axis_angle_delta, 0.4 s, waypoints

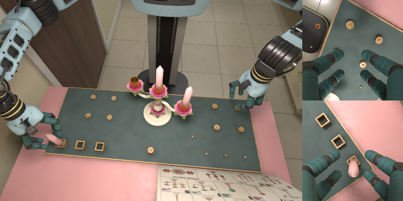R 635 -352 136, 18 25 -95, 82 -57 0, 37, tips 18 -27 132, 19 27 131, -19 26 132, -19 -27 131. L 446 274 143, 0 0 -100, 90 45 0, 26, tips 19 21 131, 19 -21 131, -19 -21 131, -19 21 131. Base. Camera 783 -6 696, -48 -5 -87, -9 100 -1

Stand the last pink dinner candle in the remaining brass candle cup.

right position: 0.1 0.0 -4.5; rotation: 0.23 0.93 0.30 0.1; gripper: 3.7; thumb: 0.0 0.0 0.0; index: 0.0 0.0 0.0; middle: 0.0 0.1 -0.1; ring: 0.0 0.0 0.0
left position: 0.0 0.0 0.0; gripper: 2.6; thumb: 0.0 0.0 0.0; index: 0.0 0.0 0.0; middle: 0.0 0.0 0.0; ring: 0.0 0.0 0.0
base: 0.0 0.0 0.0
